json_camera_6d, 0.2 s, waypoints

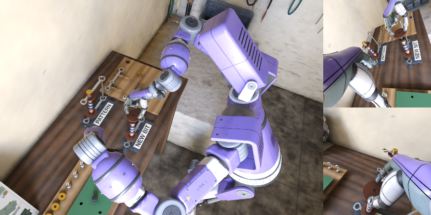R -118 26 1160, -26 83 50, -92 -37 13, 23, tips 15 20 124, 15 73 125, 6 44 67, -10 41 60. L -223 147 983, -13 61 78, 14 79 -59, 96, tips 15 12 123, 21 -106 124, 4 -106 125, -13 -107 122. Base. Camera 1156, 13 -61 -78
{"right": {"position": [-0.118, 0.026, 1.160], "rotation": [-0.291, 0.425, -0.857, -0.921, -0.366, 0.131], "gripper": 0.023, "thumb": [0.015, 0.020, 0.124], "index": [0.015, 0.073, 0.125], "middle": [0.006, 0.044, 0.067], "ring": [-0.010, 0.041, 0.060]}, "left": {"position": [-0.223, 0.147, 0.983], "rotation": [0.981, -0.035, 0.193, 0.144, 0.795, -0.590], "gripper": 0.096, "thumb": [0.015, 0.012, 0.123], "index": [0.021, -0.106, 0.124], "middle": [0.004, -0.106, 0.125], "ring": [-0.013, -0.107, 0.122]}, "base": [0.000, 0.000, 0.000]}

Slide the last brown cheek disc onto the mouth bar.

{"right": {"position": [-0.118, 0.027, 1.163], "rotation": [-0.291, 0.425, -0.857, -0.921, -0.365, 0.132], "gripper": 0.009, "thumb": [0.015, 0.025, 0.123], "index": [0.016, 0.069, 0.124], "middle": [0.006, 0.044, 0.067], "ring": [-0.010, 0.041, 0.060]}, "left": {"position": [-0.223, 0.147, 0.983], "rotation": [0.981, -0.035, 0.193, 0.144, 0.794, -0.590], "gripper": 0.096, "thumb": [0.015, 0.012, 0.123], "index": [0.021, -0.106, 0.124], "middle": [0.004, -0.106, 0.125], "ring": [-0.013, -0.107, 0.122]}, "base": [0.000, 0.000, 0.000]}
